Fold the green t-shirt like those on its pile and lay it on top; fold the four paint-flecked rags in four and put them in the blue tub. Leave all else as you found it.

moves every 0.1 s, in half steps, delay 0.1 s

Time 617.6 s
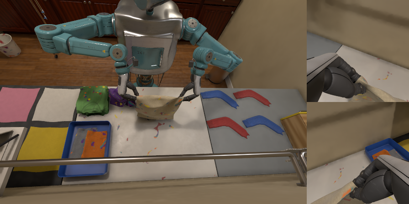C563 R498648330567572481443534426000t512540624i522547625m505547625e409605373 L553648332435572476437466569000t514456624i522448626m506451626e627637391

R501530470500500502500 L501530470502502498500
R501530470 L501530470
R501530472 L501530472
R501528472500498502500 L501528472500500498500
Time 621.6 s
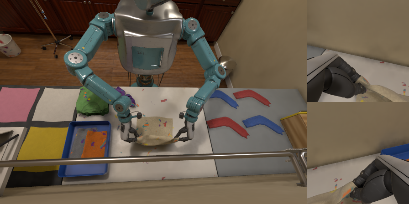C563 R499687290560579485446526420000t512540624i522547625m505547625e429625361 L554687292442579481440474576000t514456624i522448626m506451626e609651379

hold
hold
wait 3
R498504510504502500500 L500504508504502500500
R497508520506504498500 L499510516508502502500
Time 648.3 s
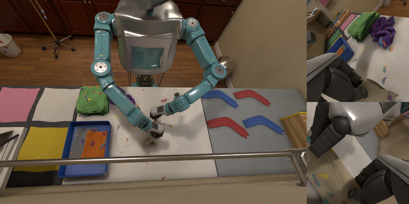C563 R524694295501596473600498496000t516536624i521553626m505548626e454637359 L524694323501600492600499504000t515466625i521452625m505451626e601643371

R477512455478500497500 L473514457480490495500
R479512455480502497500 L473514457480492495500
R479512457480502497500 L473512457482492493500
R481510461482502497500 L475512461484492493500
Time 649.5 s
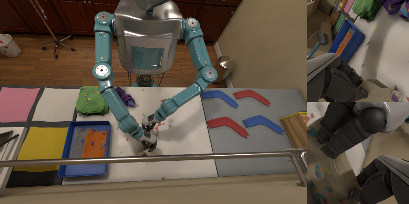C563 R516698279503587451600495496000t516536624i521553626m505548626e455641360 L516698307509596472599495515000t514466625i521452625m505451627e590644367

B501487500
B502471501
B504457501
B504450501
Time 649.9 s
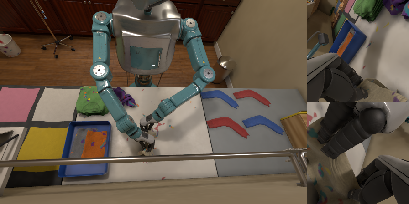C563 R509698278502587451600495496000t516536624i521553626m505548626e444641359 L509698307509596472599495515000t514466625i521452625m505451627e579644366

B504450501
B504456501
B503468501
B501484501
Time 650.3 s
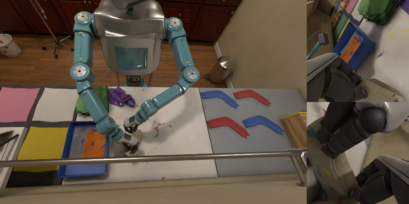C563 R488698276503587451600495496000t516536624i521553626m505548626e425641356 L487698304510595472599495515000t514466625i521452625m505451627e560644364

hold
B500501500
B500500500
B500497500
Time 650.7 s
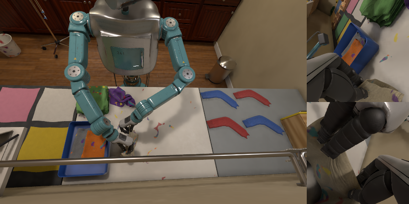C563 R487698276503587451600495497000t516536624i521553626m505548626e424641356 L486698304509595472599495515000t514466625i521452625m505451627e559644364

B500495500
B501494500
B501494500
B501493500
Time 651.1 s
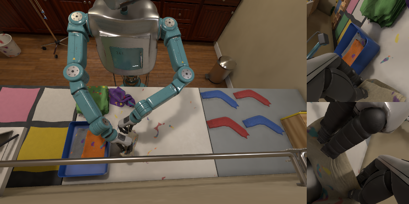C563 R484698275503587451600495497000t516536624i521553626m505548626e422641356 L484698304509595472599495515000t514466625i521452625m505451627e557644364

B500492500
B500491500
B501491500
B501491500
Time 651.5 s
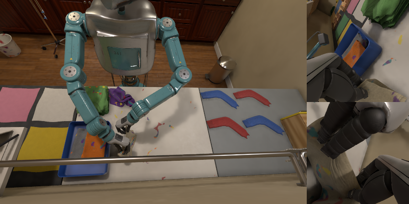C563 R481698275503587451600495497000t516536624i521553626m505548626e418641356 L480698303509595472599495515000t514466625i521452625m505451627e553644364

B501490501
B501490501
B501490500
B501489500
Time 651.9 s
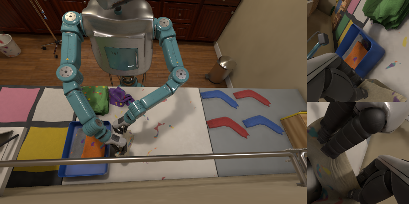C563 R477698274503587451600495497000t516536624i521553626m505548626e414641355 L476698303510595472599495516000t514466625i521452625m505451627e549644363

B501489500
B500490500
B500490500
B501490501
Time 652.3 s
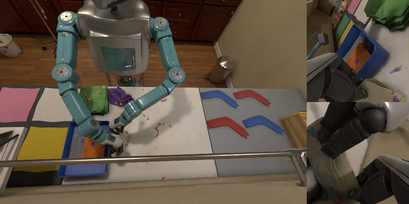C563 R472698274503587451600495497000t516536624i521553626m505548626e410641354 L472698302510595472599495516000t514466625i521452625m505451627e546644363

B501490501
B501491500
B501492500
B501492500
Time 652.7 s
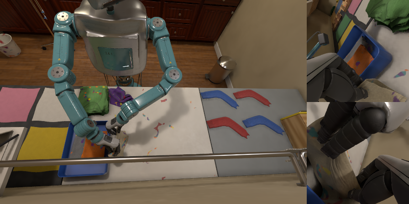C563 R468698273503587451600495497000t516536624i521553626m505548626e406641354 L468698302510595472599495516000t514466625i521452625m505451627e541644362

B500492500
B500493500
B500495500
B501496500
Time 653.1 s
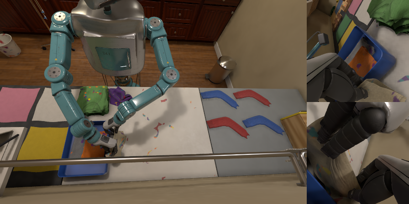C563 R465698273503587451600495497000t516536624i521553626m505548626e402641354 L464698301510595472599495516000t514466625i521452625m505451627e538644362

B501496500
hold
B500498500
hold
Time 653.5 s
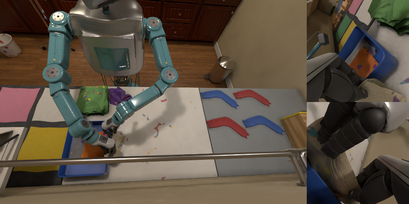C563 R463698273503587451600495497000t516536624i521553626m505548626e401641353 L463698301510595472599495516000t514466625i521452625m505451627e536644362

hold
hold
B500499500
hold
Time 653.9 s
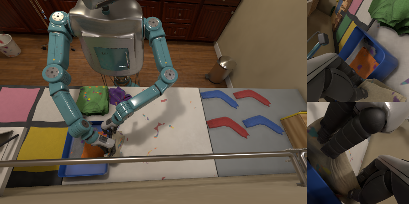C563 R463698273503587451600495497000t516536624i521553626m505548626e401641353 L463698301509595472599495516000t514466625i521452625m505451627e536644362

B500498500
hold
B500498500
B500497500
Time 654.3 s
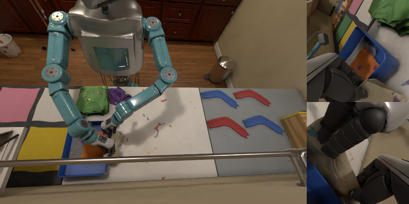C563 R463698273503587451600495497000t516536624i521553626m505548626e400641353 L462698301510595472599495516000t514466625i521452625m505451627e536644362

B500497500
B500497500
B501496500
B501496501
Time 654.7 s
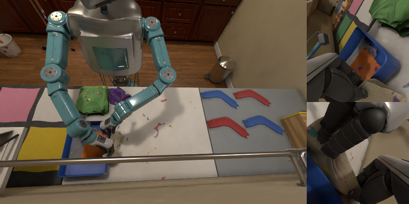C563 R461698273503587451600495497000t516536624i521553626m505548626e399641353 L461698301510595472599495516000t514466625i521452625m505451627e534644362

B500496500
B500496500
B500496500
B500495500
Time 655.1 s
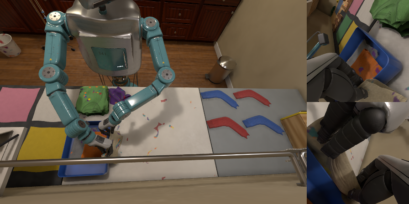C563 R459698272503587451600495497000t516536624i521553626m505548626e397641353 L459698301510595472599495516000t514466625i521452625m505451627e532644361

B501495500
B501495500
B500495500
B500495500
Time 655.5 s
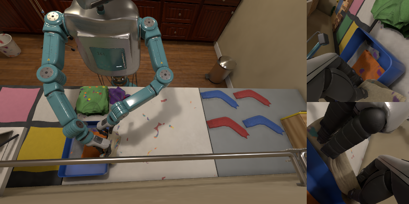C563 R457698272503587451600495497000t516536624i521553626m505548626e395641352 L456698300510596472599495516000t514466625i521452625m505451627e530644361

B501495500
B501495501
B500494501
B500494500
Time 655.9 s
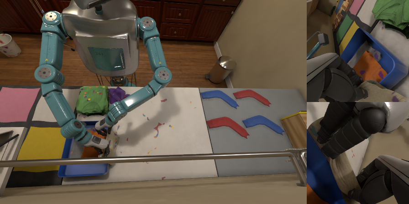C563 R455698272503587451600495497000t516536624i521553626m505548626e392641352 L454698300510596472599495516000t514466625i521452625m505451627e528644361

B500495500
B501495500
B501495500
B500495500
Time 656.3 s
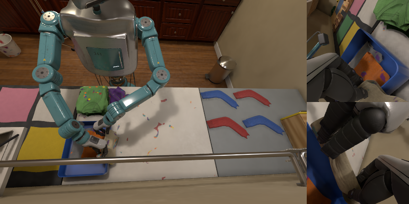C563 R453698271503587451600495497000t516536624i521553626m505548626e390641352 L452698300510595472599495516000t514466625i521452625m505451627e525644361

B500495500
B500495500
B501495500
B501495500
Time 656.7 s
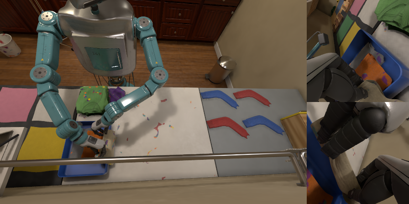C563 R451698271503587451600495497000t516536624i521553626m505548626e388641351 L450698299510595472599495516000t514465625i521452625m505451627e523644360

B500496500
B500496500
B500496500
B500496500
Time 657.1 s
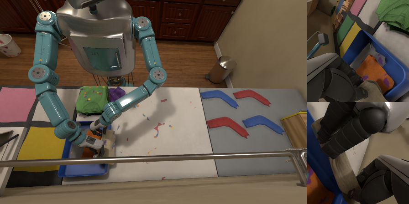C563 R449698271503587451600495497000t516536624i521553626m505548626e387641351 L448698299510595472599495516000t514465625i521452625m505451627e522644360

B500497500
B501497500
B501497500
hold
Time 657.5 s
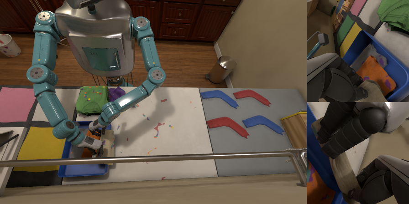C563 R447698271503587451600495497000t516536624i521553626m505548626e385641351 L447698299510595472599495516000t514465625i521452625m505451627e520644360

B500498500
hold
B500499501
B500499500
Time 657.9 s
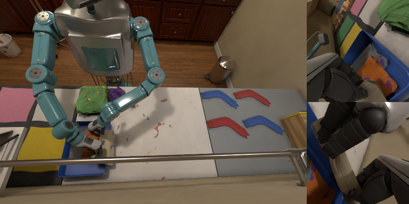C563 R447698271503587451600495497000t516536624i521553626m505548626e384641351 L446698299510595472599495516000t514465625i521452625m505451627e520644360

hold
hold
hold
hold
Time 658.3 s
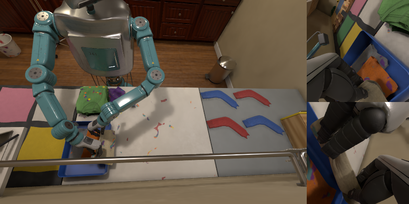C563 R446698271503587451600495497000t516536624i521553626m505548626e384641351 L446698299510595472599495516000t514465625i521452625m505451627e519644360

hold
hold
L500500500
hold
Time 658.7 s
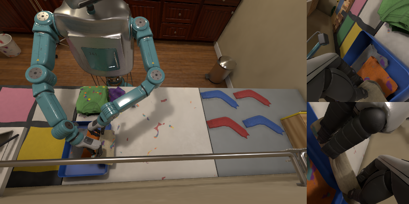C563 R447698271503587451600495497000t516536624i521553626m505548626e384641351 L446698299510595472599495516000t514465625i521452625m505451627e519644360

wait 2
R494502500500500498500 L492502502
R486502500 L486504502500500498500
R480504499500500496500 L480506501500500496500
R478504499500500496500 L478506501500500496500
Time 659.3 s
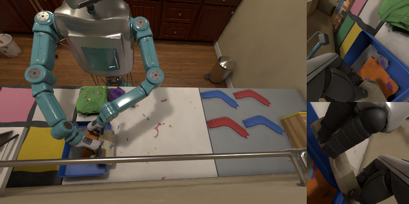C563 R445698271504587451600494497000t516536624i521553626m505548626e381642351 L444699299510595472599494516000t514465625i521452625m505451627e517644359

R476506499500500496500 L474508501500500496500
R474508499500500496500 L474510501500500494500
R472510499500500496500 L470510501
R472510499500500496500 L470512501500500496500
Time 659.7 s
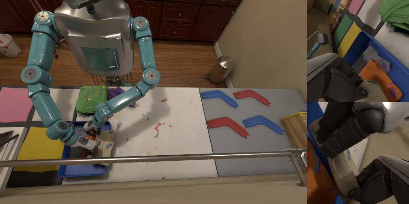C563 R440699270507587451600491497000t516536624i521553626m505548626e376644351 L439700299514595472598490516000t514465625i521452625m505451627e511644358

R470512499500500496500 L470514499502500496500
R470514499500500496500 L468516501502500496500
R470516499500500496500 L466516501500500496500
R470518499500500496500 L468518501
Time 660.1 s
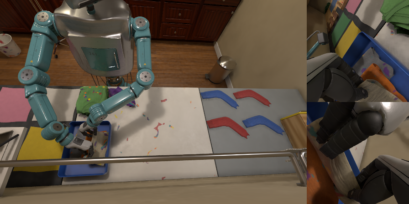C563 R434702270509587451599488497000t516536624i521553626m505548626e371647352 L433703299516595473598488515000t514465625i521452625m505451627e503645357

R472516499500500496500 L470518501500500498500
R472516499 L472518501500500496500
R472516499500500498500 L472516499
R474516499 L472516501
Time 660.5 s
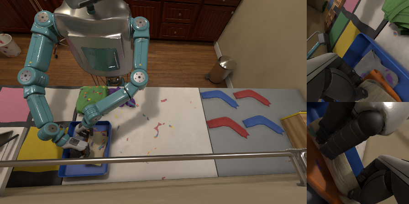C563 R429705270511587451599486497000t516536624i521553626m505548626e369649353 L428706298518595473598486515000t514465625i521452625m505451627e498646357

R478514499500500498500 L474516501500500498500
R480512499 L478514499
R480512499500500498500 L480512501
R484510499 L482510501
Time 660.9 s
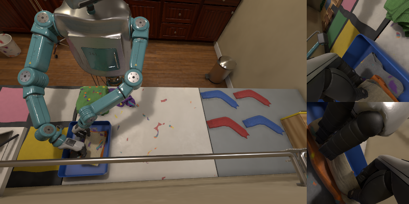C563 R423708270512586451599485497000t516536624i521553626m505548626e367652355 L422709298519595474598485515000t514465625i521452625m505451627e490647358

R492504500
L494504502
hold
hold
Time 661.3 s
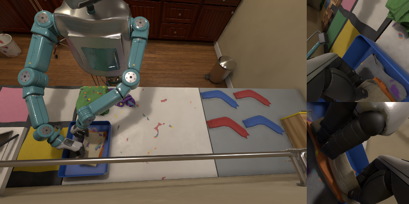C563 R422709270512586451599485497000t516536624i521553626m505548626e366652355 L421710298519594473598485515000t514465625i521452625m505451627e488647358

hold
R498500500t503531486i499480490m500490494 L496502500t505467485i498520490m500512493
R494502500t501516494i500493496m500502497 L492502500t503483493i500502499m499499497
R492504500500498500500t499496499i501511500m499511498 L490504502t501502498i500487500m499487500
R492504500502498502500t498489500i501516500m499516500 L488504502500498502500t501510500i500481501m499484500
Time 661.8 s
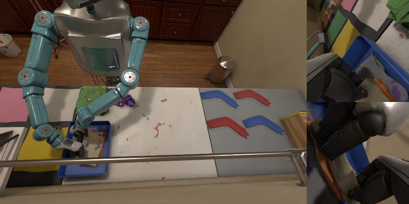C563 R420710270512586451599485497002t517537623i521555625m505553625e366652355 L419711298519595473598485515001t515464624i521448626m504446626e487648358

R490502500502498502500t498486501i500515500m499517500 L486502500t501513501i500480499m500484499
R488500500500498502500t499490501i500509500m499512501 L486500500500500502500t500510501i500488500m500490499
R488500502500500502500t500496500i500502500m499505500 L488500500498500504500t500503500i500496499m500496499
R488500502500500504500 L488500500i500501500
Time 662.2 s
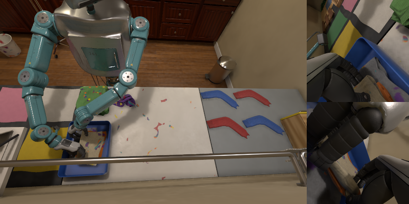C563 R418710270511587451599486498029t515525624i521569625m504569625e366652355 L417711298517595473598487516030t515475624i521430625m504431625e484648359

R490498500t500501500 L490500498500500504500
R488498500500500504500 L488500500
R490500500 L490500500500500502500
R492498500500500502500 L492496500498500502500
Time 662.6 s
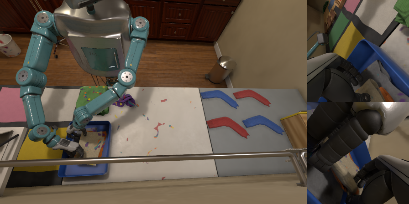C563 R416710270509587451599489498028t515525624i521569625m504569625e364652355 L414711298516595473598488516029t515475624i521432625m504431625e483648359

R492488502500502504500e484484495 L494486500498498504500
R492476504e472478497 L492472504
R494468508500502502500e468476499 L494464508500498502500
R500466512e468476501 L498464514e524478489
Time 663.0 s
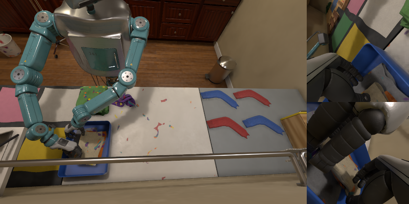C563 R414707270507587451600491497028t515526624i521569625m504569625e361649355 L413707299514595472598491517029t515475624i521432625m504431625e484647359

R503464518e464474503 L505464518
R509462524e462474505 L511464524
R513464528 L513464528
R515468529502500500500 L515468529
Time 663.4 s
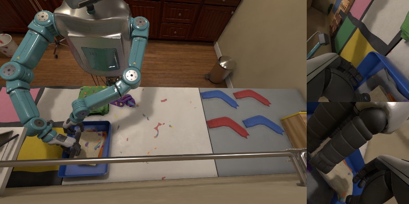C563 R415698275506587451600491497028t515526624i521569625m504569625e352642356 L414699304514595472598491518029t515475624i521432625m504431625e492642356

R519472527 L519472527
R523474527 L521474525
R523478525 L523478525
R521482523 L521482523
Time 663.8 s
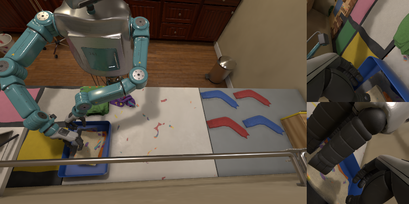C563 R419693280506587451600491497028t515526624i521569625m504569625e349639356 L418694308514595472598491518029t515475624i521432625m504431625e498640356

R514492514 L514490512
hold
R500500500
hold
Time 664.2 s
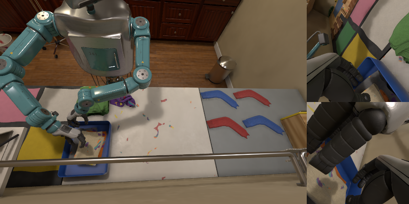C563 R421691282506587451600491497028t515526624i521569625m504569625e348636356 L420692311514595473598491518029t515475624i521432625m504431625e503639356

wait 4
R502500500
hold
hold
hold
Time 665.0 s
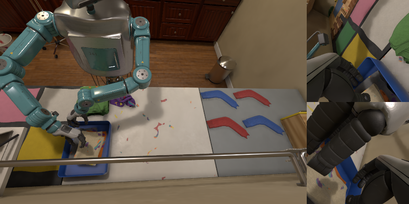C563 R422691282506587452600491497028t515526624i521569625m504569625e348636356 L420692311514595473598491517029t515475624i521432625m504431625e503639356

R506504498500500502500t500498500i500501500m500501500 L508504498500500504500t500501500i500498500m500499500
R514508494498498504500 L516510495500502506500
R522514493498498506500 L522516493500504506500i500499500
R522518493500498506500 L524518491500504506500
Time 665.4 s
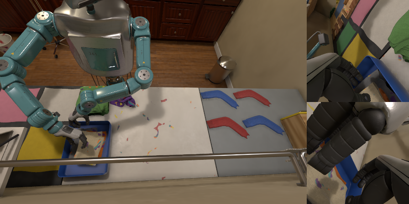C563 R424693281504587451600494498031t515524624i521570625m504570625e351637355 L423694310511596472598494516030t515476624i521430625m504430625e506641356

R522520493500498508500 L524522491500504508500
R522522491498498508500 L526524489500504510500
R524526491498498508500 L526526489500506510500
R524528491500498506500 L526528489500506508500
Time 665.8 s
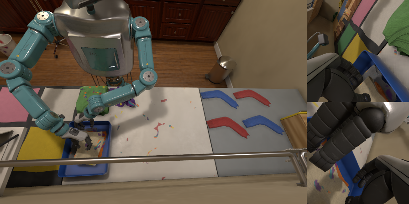C563 R429698280500587450600499499031t515524624i521570625m504570625e358638353 L428698308503596472599500513030t515476624i521430625m504430625e512646358

R522530491500498506500 L524532491500504508500
R520532491500500506500 L522532491500504510500
R518534491500500506500 L522534489500506510500
R516534491498500506500 L520534489502506510500
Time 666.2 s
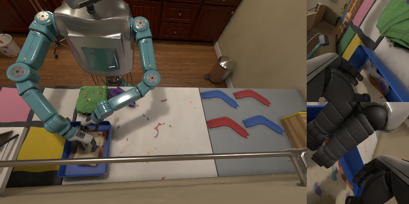C563 R433704278497587450600503500031t515524624i521570625m504570625e366642352 L433705306496596472599507509030t515476624i521430625m504430625e515651361

R514536490500500506500 L518534489502504510500
R512534490 L516534491502504510500
R508534494500500502500 L512534494e500518508
R504532496 L506532496500502504500e496514504
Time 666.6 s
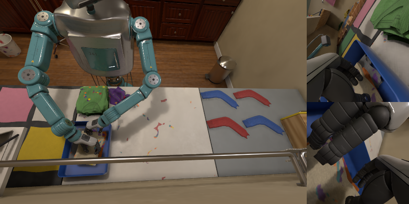C563 R436711276495587450600506500031t515524624i521570625m504570625e373645352 L435711304489596473599513506030t515476624i521430625m504430625e516655363

R502528498 L500528498500502502500
R500522500500500502500 L500526500
R500514500 L500516502
hold
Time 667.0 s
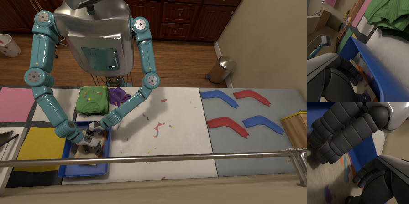C563 R436716276494586450600507500031t515524624i521570625m504570625e376649353 L436717304488596474599514506030t515476624i521430625m504430625e515658364

hold
Lt500501500
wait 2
Lt500501501
R498502500t500505500i500496500m500495500 Lt500496500i500504500m500504500
R496502500 L498504500
Ri500495500 L496504500t500495500i500504500m500504500
